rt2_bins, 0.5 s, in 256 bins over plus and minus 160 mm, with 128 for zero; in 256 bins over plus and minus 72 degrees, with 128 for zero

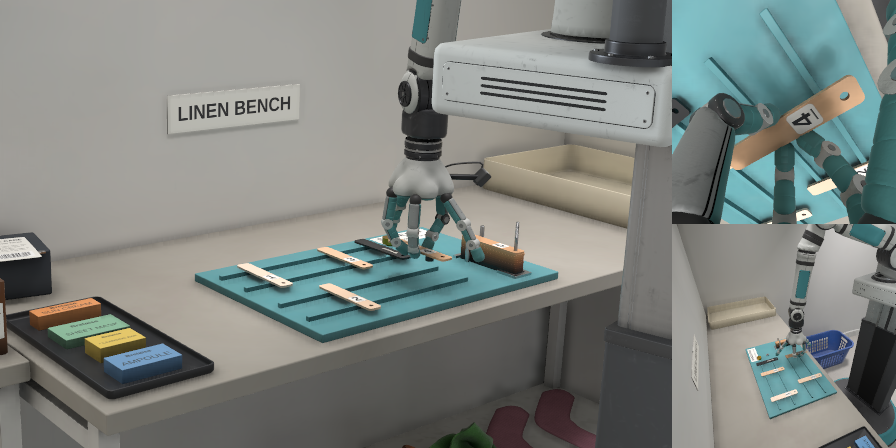R 440 -201 78, 0 0 -100, 22 98 0, 23, tips 0 -19 146, 102 -33 138, 11 16 146, -11 16 146, -101 -33 139. Camera -512 1264 596, 59 -77 -27, -79 -61 3

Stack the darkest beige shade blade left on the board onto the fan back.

0 111 51 162 128 128 128 242 128 128 128 122 130 132 128 128 128 128 128 128 132 129 130
